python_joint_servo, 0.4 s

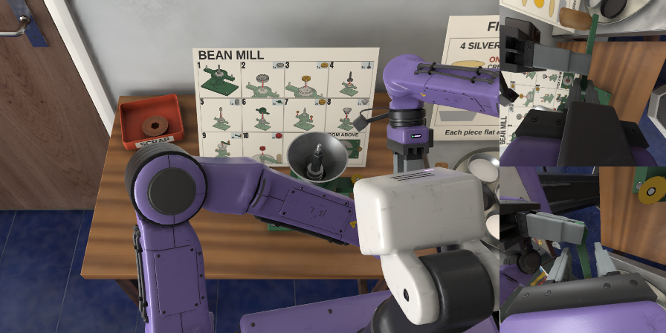R joints 150 13 16 101 37 -120 153, 358 -195 200, -72 7 -69, 69 -7 -72, 44. L joints 138 3 75 124 -93 -61 50, 353 -154 197, 60 -45 -67, -72 7 -69, 12. Torso joints 627. Base. Camera -34 160 979, 54 -6 -84, -16 -99 -3
right.servo_j([2.624, 0.224, 0.271, 1.763, 0.649, -2.098, 2.676])
right.gripper.move(0.044)
left.servo_j([2.414, 0.051, 1.310, 2.158, -1.622, -1.064, 0.869])
left.gripper.move(0.012)
torso.move(0.627)
base.move(0.000, 0.000, 0.000)

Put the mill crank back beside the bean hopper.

right.servo_j([2.626, 0.226, 0.271, 1.773, 0.641, -2.086, 2.670])
left.servo_j([2.414, 0.053, 1.311, 2.159, -1.624, -1.064, 0.870])
left.gripper.move(0.000)
